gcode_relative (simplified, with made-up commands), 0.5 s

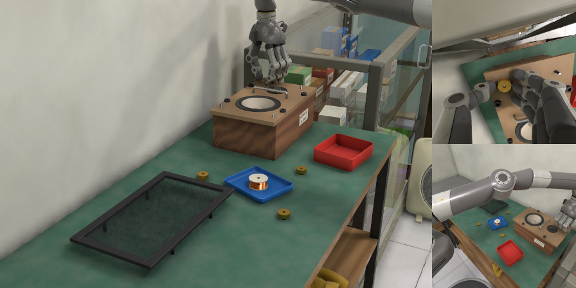R 641 -490 149, -3 2 -100, -85 52 3, 34, tips 0 -30 176, 30 27 178, 0 28 178, -30 27 178. Base. Camera 378 1218 683, 22 -88 -41, -97 -24 -1

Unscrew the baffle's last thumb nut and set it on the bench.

G91 G1 X0.8 Y0.3 Z-1.3 A0.0 B0.0 C0.0 S25.9
M100 (thumb) 0.0 5.3 0.0
M100 (index) 0.0 -4.1 -0.1
M100 (middle) 0.0 -5.9 0.4
M100 (ring) 0.0 -4.2 0.1
